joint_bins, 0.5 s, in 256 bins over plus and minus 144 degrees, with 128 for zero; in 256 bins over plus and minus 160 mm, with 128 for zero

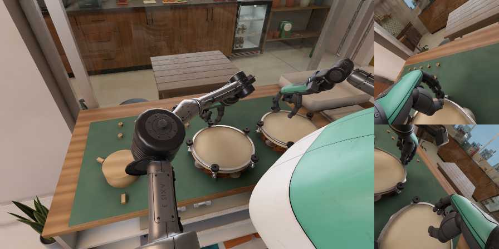R joints 116 66 -82 99 90 -68 8, 629 -269 122, -1 0 -100, 90 43 -1, 36, tips 15 21 124, 24 73 126, 7 72 125, -10 40 66, -22 39 60. L joints 128 4 -105 67 76 -90 97, 685 -3 87, 0 0 -100, -81 -59 0, 22, tips 15 -28 124, 24 -65 126, 6 -65 125, -10 -40 66, -21 -39 59. Torso joints 114. Base. Camera 112 214 569, 75 -16 -64, -22 -98 -1

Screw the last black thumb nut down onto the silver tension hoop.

128 128 128 128 128 128 128 96 128 128 128 128 128 128 128 128 128 128 128 128 128 128 128 129 132 127 134 127 134 122 9 128 123 127 128 130 127 128 129 127 128 128 124 128 128 125 127 128 128 128
